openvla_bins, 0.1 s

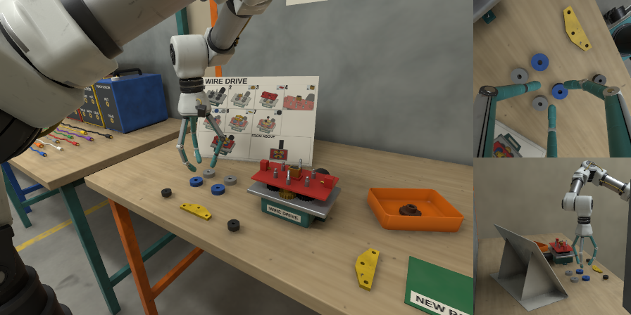R -99 18 707, 6 91 42, -99 -1 15, 47, tips 0 -29 200, 26 15 200, -26 15 199. Base. Camera 1205, -5 -90 -42

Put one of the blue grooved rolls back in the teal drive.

126 132 131 128 126 128 68 128 128 128 128 128 128 128 128 128 128 128 128
